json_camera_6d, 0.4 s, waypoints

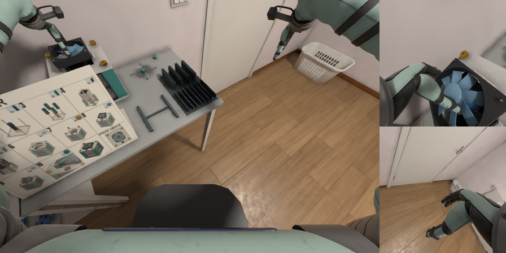R 322 -273 475, 0 52 86, 54 -72 43, 69, tips 12 -2 104, 18 80 105, 3 80 105. L -478 -303 503, 1 49 87, 55 73 -42, 77, tips 14 7 105, 18 -83 106, 4 -82 105. Base. Head 0 52. Camera 516, 0 -49 -87
{"right": {"position": [0.322, -0.273, 0.475], "rotation": [-0.841, -0.464, 0.278, 0.541, -0.721, 0.434], "gripper": 0.069, "thumb": [0.012, -0.002, 0.104], "index": [0.018, 0.080, 0.105], "middle": [0.003, 0.080, 0.105]}, "left": {"position": [-0.478, -0.303, 0.503], "rotation": [0.837, -0.479, 0.265, 0.547, 0.726, -0.416], "gripper": 0.077, "thumb": [0.014, 0.007, 0.105], "index": [0.018, -0.083, 0.106], "middle": [0.004, -0.082, 0.105]}, "base": [0.000, 0.000, 0.000], "head": [-0.001, 0.899]}

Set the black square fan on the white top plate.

{"right": {"position": [0.322, -0.273, 0.475], "rotation": [-0.841, -0.464, 0.278, 0.541, -0.721, 0.434], "gripper": 0.069, "thumb": [0.012, -0.002, 0.104], "index": [0.018, 0.080, 0.105], "middle": [0.003, 0.080, 0.105]}, "left": {"position": [-0.477, -0.298, 0.510], "rotation": [0.849, -0.466, 0.248, 0.527, 0.730, -0.435], "gripper": 0.062, "thumb": [0.014, -0.015, 0.108], "index": [0.018, -0.073, 0.108], "middle": [0.004, -0.073, 0.105]}, "base": [0.000, 0.000, 0.000], "head": [-0.001, 0.897]}
